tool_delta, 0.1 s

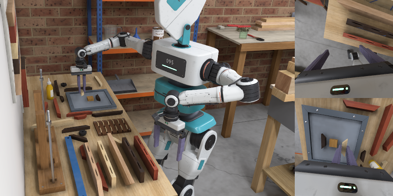R -380 870 1954, 1 100 -1, -94 1 -34, 18. L 137 818 1223, 0 100 0, -70 0 72, 128. Base. Camera 957, 2 42 91, 100 -6 0

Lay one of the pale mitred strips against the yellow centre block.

R498500501500499500482 L500500501
